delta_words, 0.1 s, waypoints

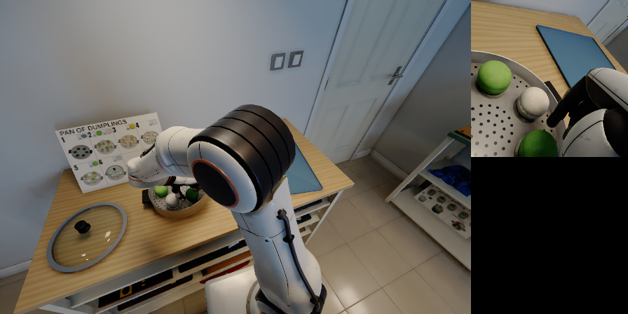R -188 659 472, 0 100 1, 64 -1 77, 42, tips 22 23 176, 21 110 178, 9 62 105, -14 58 93, -30 56 84. Base. Camera 748, 0 70 72, 100 0 0

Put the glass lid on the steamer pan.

R left 49 up 42 near 19 ccw 5 open 1t500500500i500500500m500500500r500500500l500500500 B500500500
